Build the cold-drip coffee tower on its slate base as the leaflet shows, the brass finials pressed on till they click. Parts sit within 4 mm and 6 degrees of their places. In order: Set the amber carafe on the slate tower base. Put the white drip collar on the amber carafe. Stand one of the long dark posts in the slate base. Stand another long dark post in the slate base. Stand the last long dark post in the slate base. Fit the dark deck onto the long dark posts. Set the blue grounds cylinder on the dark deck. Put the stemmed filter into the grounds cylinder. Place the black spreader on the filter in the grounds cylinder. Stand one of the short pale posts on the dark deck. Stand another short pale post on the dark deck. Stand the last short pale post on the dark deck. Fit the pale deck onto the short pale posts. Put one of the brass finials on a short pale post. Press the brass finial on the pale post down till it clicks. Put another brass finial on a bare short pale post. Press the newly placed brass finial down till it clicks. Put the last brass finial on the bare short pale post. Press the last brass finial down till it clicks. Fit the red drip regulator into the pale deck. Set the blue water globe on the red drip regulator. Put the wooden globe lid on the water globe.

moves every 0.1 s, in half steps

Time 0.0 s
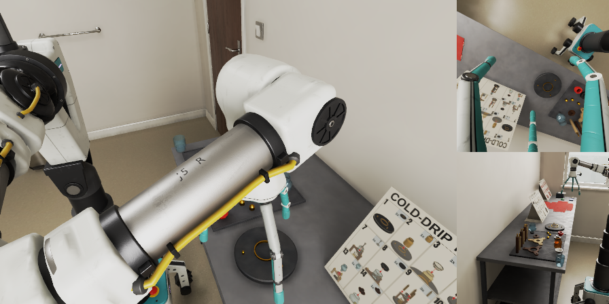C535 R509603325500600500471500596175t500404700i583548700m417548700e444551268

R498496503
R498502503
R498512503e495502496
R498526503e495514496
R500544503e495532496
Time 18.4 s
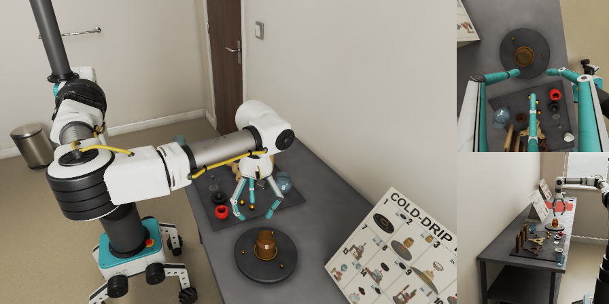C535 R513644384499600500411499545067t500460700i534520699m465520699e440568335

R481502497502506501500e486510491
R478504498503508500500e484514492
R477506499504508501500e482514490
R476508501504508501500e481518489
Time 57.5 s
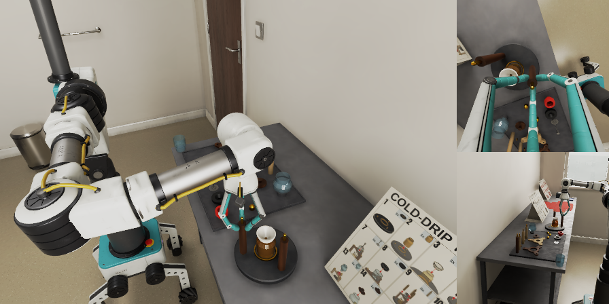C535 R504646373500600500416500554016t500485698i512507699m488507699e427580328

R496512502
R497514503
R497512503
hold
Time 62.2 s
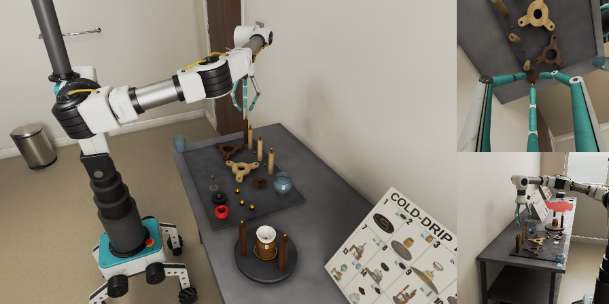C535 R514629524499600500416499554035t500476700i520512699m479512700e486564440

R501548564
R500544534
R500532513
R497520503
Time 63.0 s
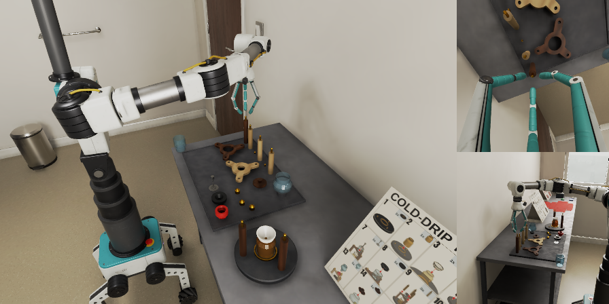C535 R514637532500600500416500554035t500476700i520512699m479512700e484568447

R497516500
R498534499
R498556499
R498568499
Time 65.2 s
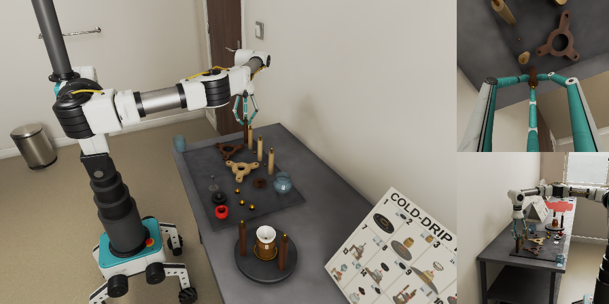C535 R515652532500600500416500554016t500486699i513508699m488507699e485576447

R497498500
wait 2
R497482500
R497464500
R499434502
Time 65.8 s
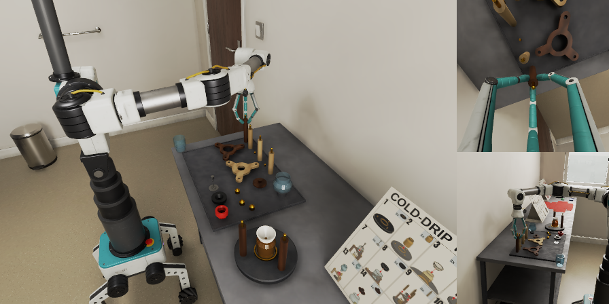C535 R515649532500600500416500554016t500486699i513508699m488507699e485575447

R496410502
R496384502
R496366499
R499356486
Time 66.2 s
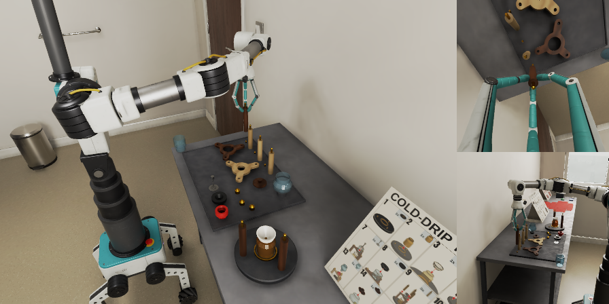C535 R515633532500600500416500554016t500486699i513508699m488507699e484567447

R499358467
R503376434
R506402403
R509432374
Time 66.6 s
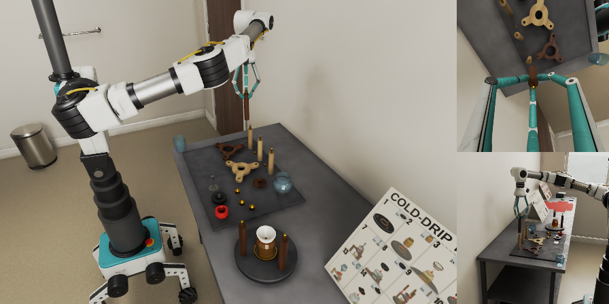C535 R515614522500600501416500554016t500486699i513508699m488507699e484558441

R509460359
R509484351e510494357
R511500350
R509510349
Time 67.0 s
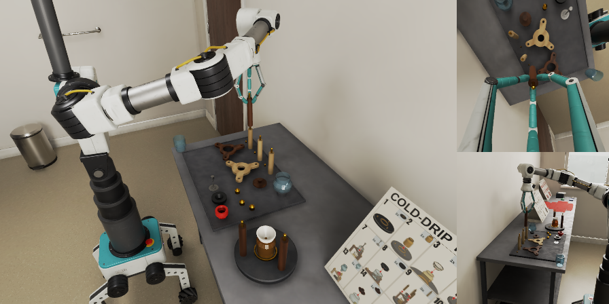C535 R518612499500600501416500554016t500486699i513508699m488507699e487555419

R508518350i484492494
R509522351
R509524351
R509526351
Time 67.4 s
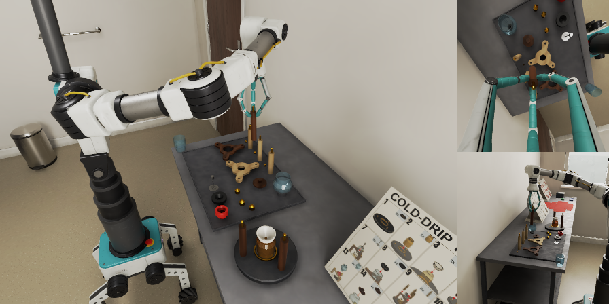C535 R520615476500600501416500554016t500486699i513508699m487507699e485559398

R509526351
R509524351
R509524351
R509524351
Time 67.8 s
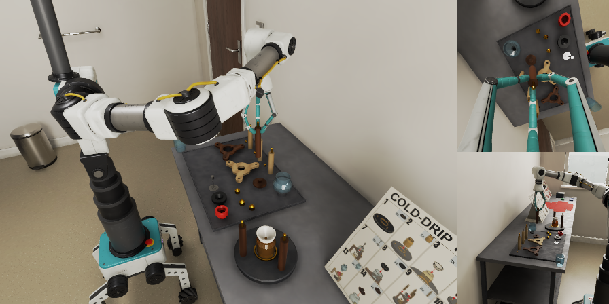C535 R522619453500600501416500554016t500486699i513508699m487507699e479563379

R509524351
R509524351e442520402
R509524351
R509524351
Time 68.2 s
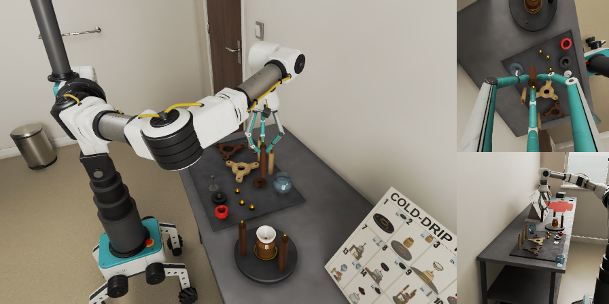C535 R524624430500600501416500554016t500486699i513508699m487507699e471566363

R509524351
R509526351
R509526351
R507532357
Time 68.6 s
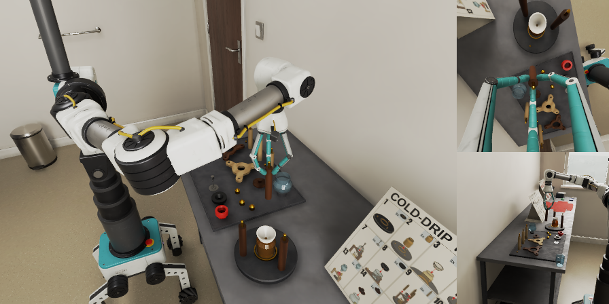C535 R527628407500600501416499554016t500486699i513508699m487507699e461570350

R507540370
R504556402
R504568436
R501566467
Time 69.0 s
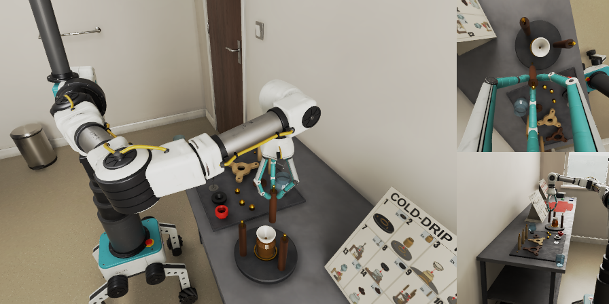C535 R528637391500600501416499554016t500486699i513508699m487507699e454574343

R500554487498500499500
R498536496
R497524500
Rt500511497i483492493m516491494
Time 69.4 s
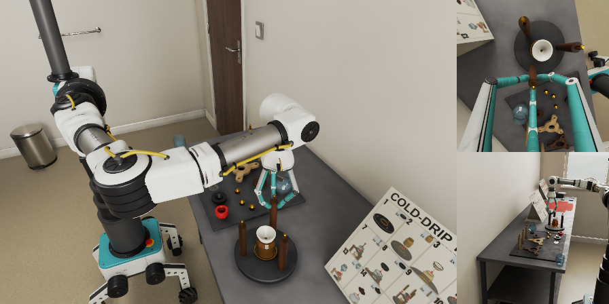C535 R528643390500600500416500554016t500486699i513508699m487507699e452576343

hold
hold
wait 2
R499500502
R499502502500500503500
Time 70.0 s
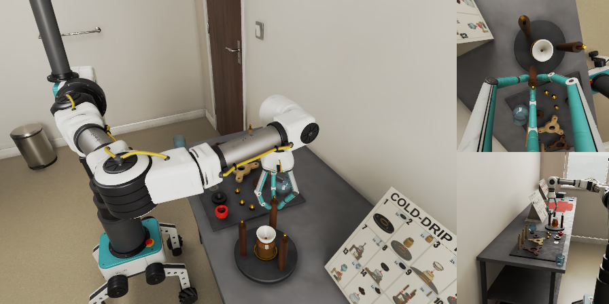C535 R528644390500600500416500554016t500486699i513508699m487507699e452576342

R499506502
R497510503
R497512503
R496512502
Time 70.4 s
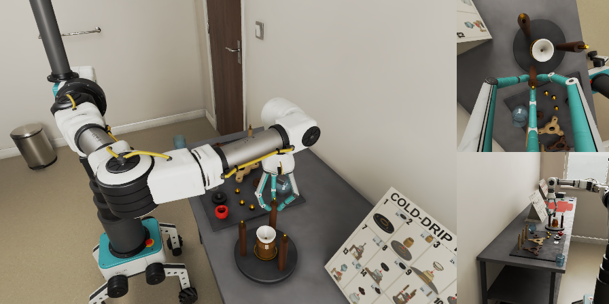C535 R528646390499600500416499554016t500486699i513508699m487507699e453577343

R497512500
R497512500
R499512502
R499510502
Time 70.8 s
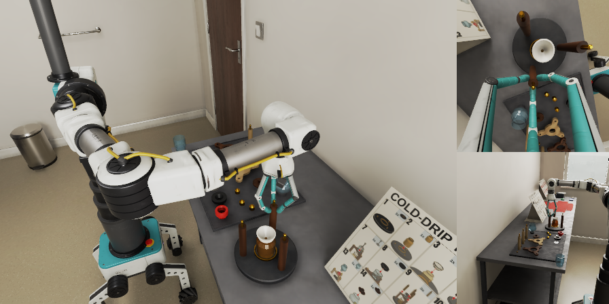C535 R528648390499600500416499554016t500486699i513508699m487507699e453577343

hold
hold
hold
Rt500507498i489494496m512494496
Rt500502499i497498499m504498499
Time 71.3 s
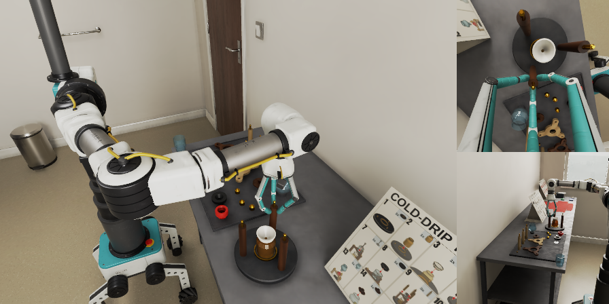C535 R528649390499600500416499554017t500486699i513508699m487507699e453577343

Rt500499500i501500500m499500500
Rt500499500i501501500m499501500
Rt500498500i501501500m498501500
R496498502t500498500i501501500m498501500
Rt500497500i502501500m497501500
Rm498501500
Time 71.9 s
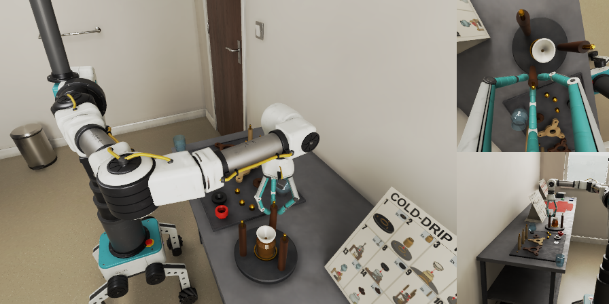C535 R528649390499600500416499554024t500482699i516510699m484509700e453577343

Rt500498500
Ri501500500
R499494502t500497500i503501500m497502500
R499480502t500491500i508504500m493505500
R499460502t500486500i512507500m489507500
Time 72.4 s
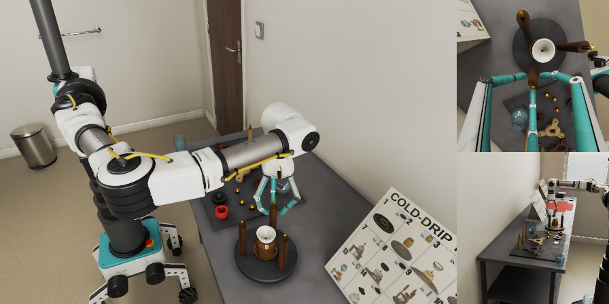C535 R528648390499600500416499554039t500474699i522513699m478513700e453577343

R496430505t500484500i514508500m486508500e502482501
R494410510t500484500i515508500m485508500e508476506
R487404534t500484500i515509500m485508500e515470513
R480414561t500487500i512507500m488507500e519478518
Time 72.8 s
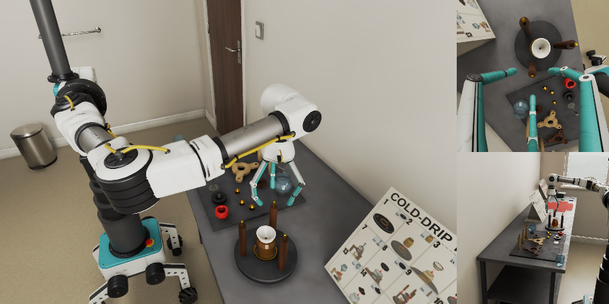C535 R528636393499600500416499554083t500452699i541524700m459524700e454574344

R469440596500502500500e531480526
R463468623
R457496639500504500500
R458512644500504500500
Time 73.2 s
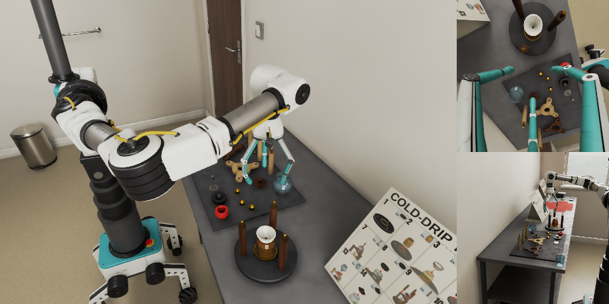C535 R523631408499600500416499555093t500447699i546526699m454526700e459571348

R455524645500504500500
R455530645500504500500
R453532646500504500500
R453534646500506500500
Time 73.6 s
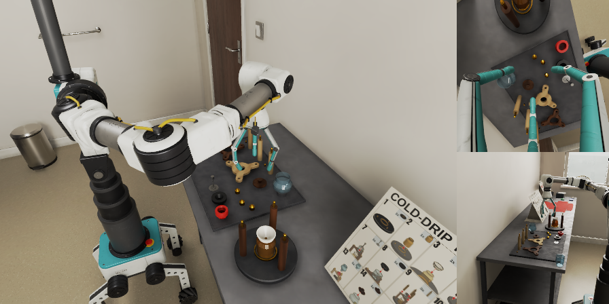C535 R516636432499600499418500557093t500447699i546526699m454526700e467571357

R455532645e555498575
R455534645503506500500
R455532645
R455534645503504500500
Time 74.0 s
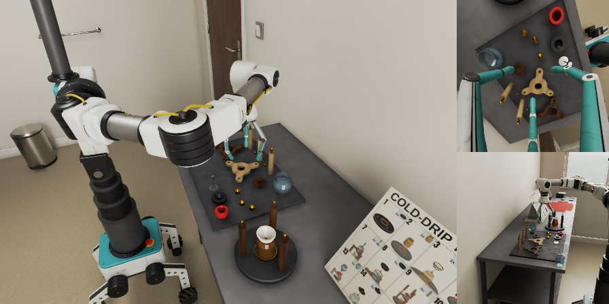C535 R509641454499600500420500560093t500447699i546526699m454526700e476571370

R456532646501504498500
R456532646500504500500
R455532645500506500500e545508618
R455534645e539508621
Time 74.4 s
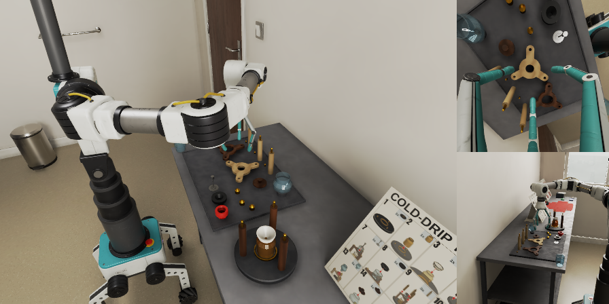C535 R503647477499600500421500561093t500447699i546526699m454526700e484572388

R455534645501506498500
R455536645
R456544640501504498500
R459554633
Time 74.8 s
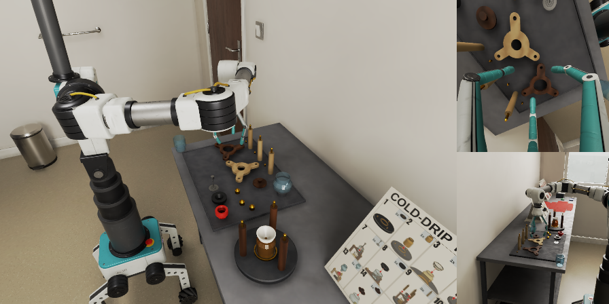C535 R497652496500600500422500563093t500447699i546526699m454526700e489574408

R466568610501502498500
R473576582
R483570551
R489556525
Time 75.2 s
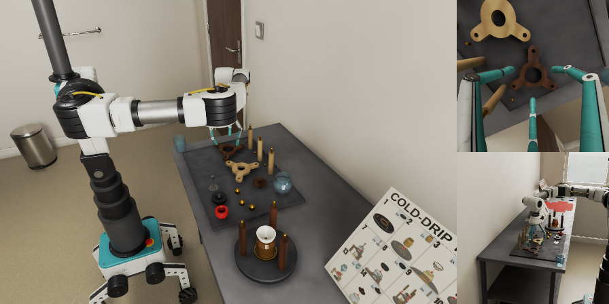C535 R493664511500600500423500564093t500447699i546526699m454526700e490580422

R495536512
R496524505
hold
R497504500
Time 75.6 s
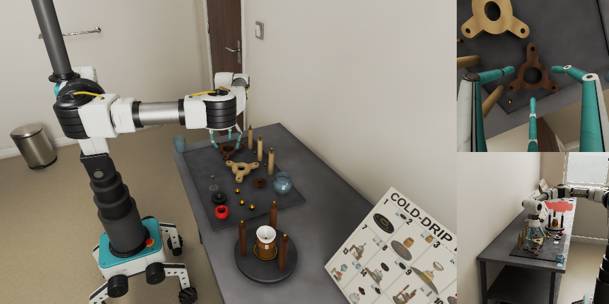C535 R493668512500600500423500564093t500447699i546526699m454526700e489582424

hold
hold
hold
R497500500
R497508500
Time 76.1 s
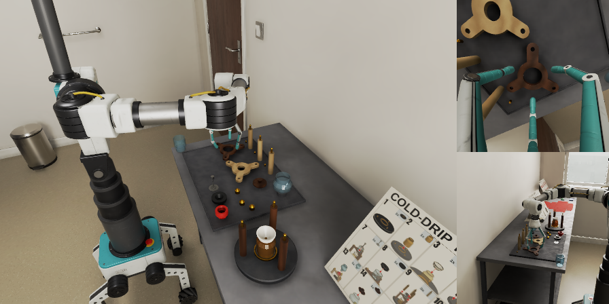C535 R493668512500600500423500564093t500447699i546526699m454526700e490583424

R497518500
R498528499
R500534500
R500532500
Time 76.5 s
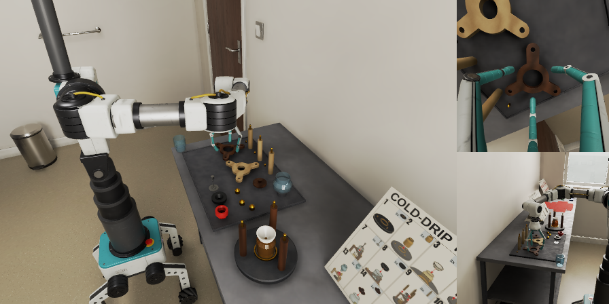C535 R493673511500600500423500564093t500447699i546526699m454526700e489585424

R499526502
R497516500
hold
hold
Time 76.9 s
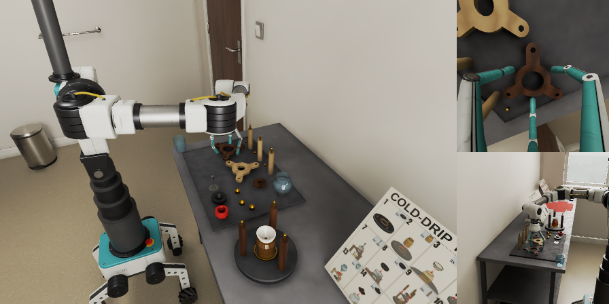C535 R493676511500600500423500564093t500447699i546526699m454526700e489586424

Rt500503500i498499500m502499500
Rt500505500i496498500m504498500
Rt500505500
Rt500505500i496497500m504498500
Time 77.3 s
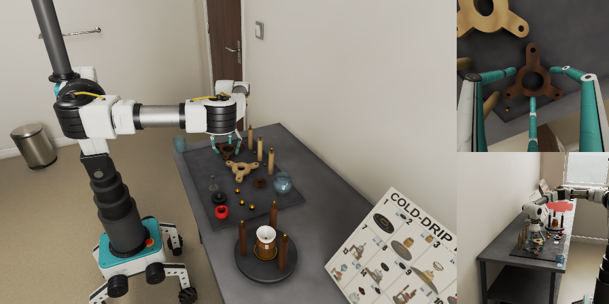C535 R493676511500600500423500564084t500452699i542524700m458525700e489586424

Rt500505500i496497500m504497500
Rt500505500i496498500m504497500
Rt500505500i495498500m504497500
Rt500501500i499500500m501499499
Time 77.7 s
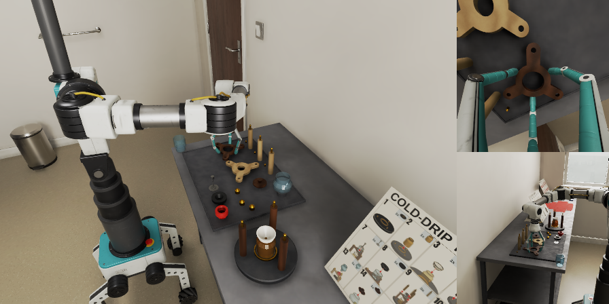C535 R493676511500600500423500564077t500456700i539523700m460523700e489586424

Rt500510499i487492498m514492498
Rt500519496i475485494m526485494
Rt500527494i467481491m534480491
Rt500525494
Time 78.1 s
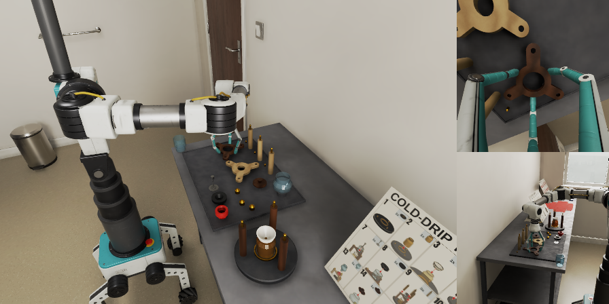C535 R493676511500600500423500564073t500459699i538521699m461523699e489586424

Rt500523495m534480491
Ri467482492
Rm534479491
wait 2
R497480500
R500460497i466483492
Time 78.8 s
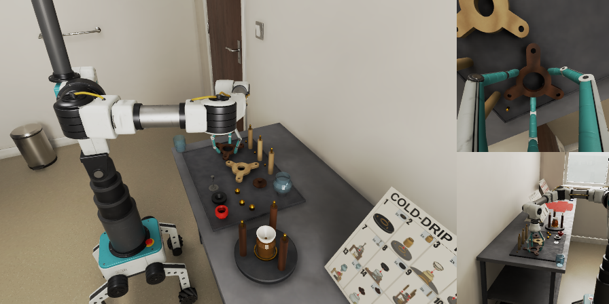C535 R493675511500600500423500564073t500460698i538521699m461523699e489586424

R501430483500498500500
R504410464500496500500
R510400435500492500500e500446432
R516404409500488500500
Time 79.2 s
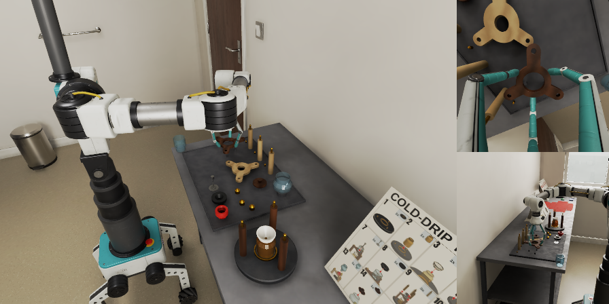C535 R494662505501600500421500562073t500460698i537522699m461523699e490580418

R520414389499482502500
R523428376499478502500i466483491m534481491
R524440369499476502500
R525450364498474499500
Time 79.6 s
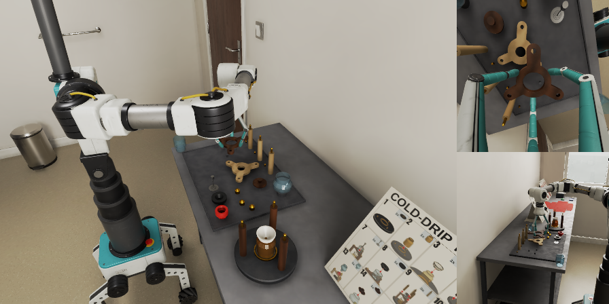C535 R498651486500600501415500553073t500460698i537522699m461523699e488574400

R525458362498474499500
R526460360498474499500
R526462360499474502500e448488375
R526462360499474502500
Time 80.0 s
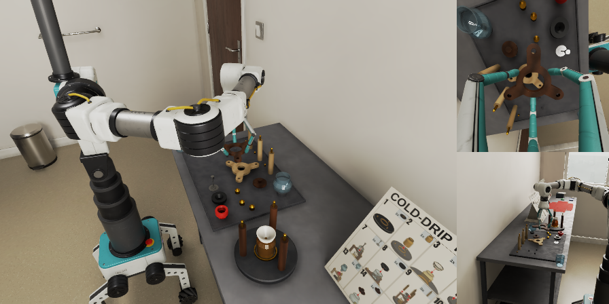C535 R502646467501600501409500542073t500460698i537522699m461523699e482573380

R526464360499474502500
R526464360498474499500
R524464359498474499500
R526462360498474499500
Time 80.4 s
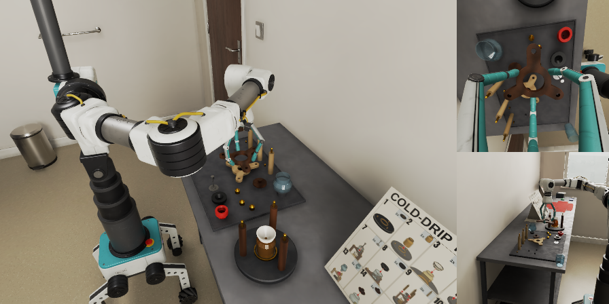C535 R507641443500600501404500527073t500460698i537522699m461523699e472572363

R527462358497472500500
R527462358499472502500
R527464358499472502500t500522496i466484491m535482491
R524464359500474500500
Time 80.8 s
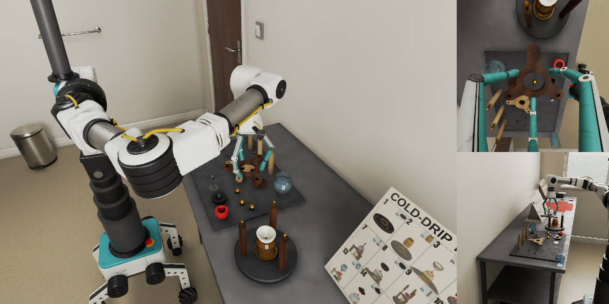C535 R511636424500600501401500514073t500460698i537522699m461523699e461573351

R524464359498474499500
R524462359498474499500
R526462360498476499500
R526466360498478499500
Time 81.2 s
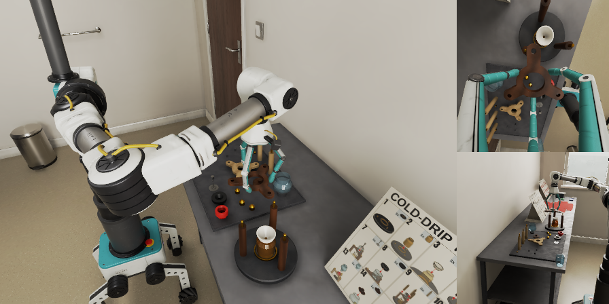C535 R517630399500600501400500499073t500460698i537522699m461523699e452574342

R525474362498482499500
R524488366498484499500
R518512388i465485491
R514534415
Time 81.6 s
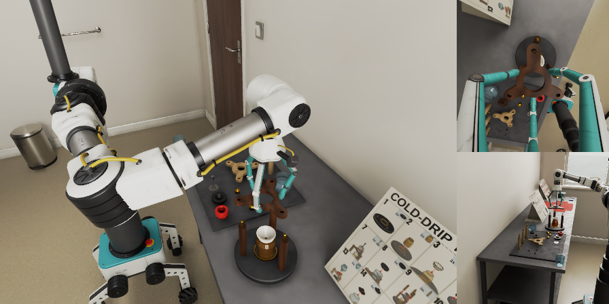C535 R521629379500600501400500491073t500460698i537523699m461523699e445575337

R508544450
R503542474
R499532492
R497520497
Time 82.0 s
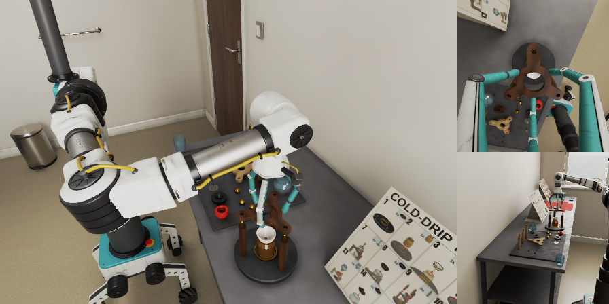C535 R522636374500600500400500491073t500460698i537523699m461523699e442577335

R497510500
hold
hold
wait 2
R497498503499498502500m535483491
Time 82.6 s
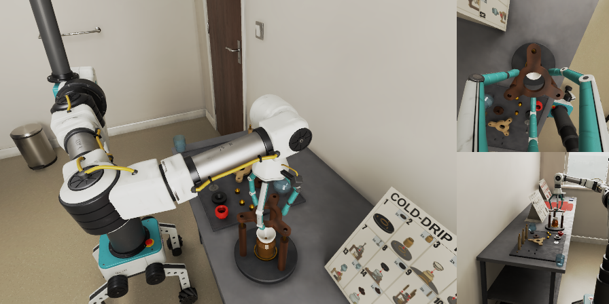C535 R522637374501600500400501491073t500460698i537523699m461523699e442577335

R497502503500498503500
R499506502
R499508502
R499510502
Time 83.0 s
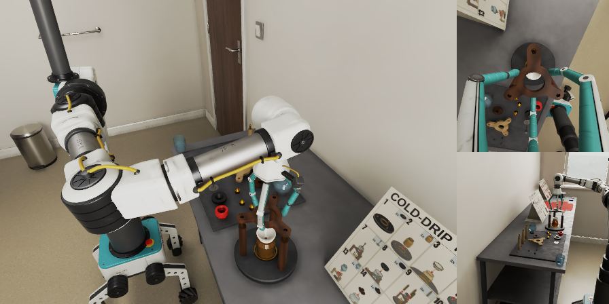C535 R522638374499600500400499490073t500460698i537523699m461524699e442577336

R497512503
R496512502
R496514502
R497514500
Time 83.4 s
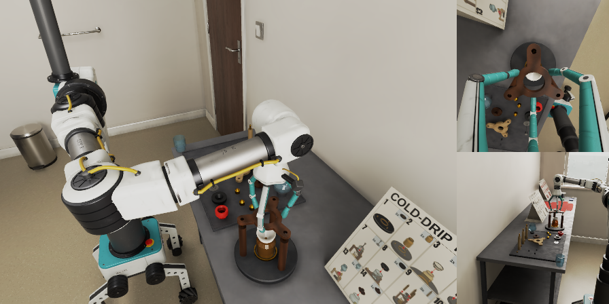C535 R522640375499600500400499490073t500460698i537523699m461524699e442578336

R497514500
R497512500
R496512502
R497512503
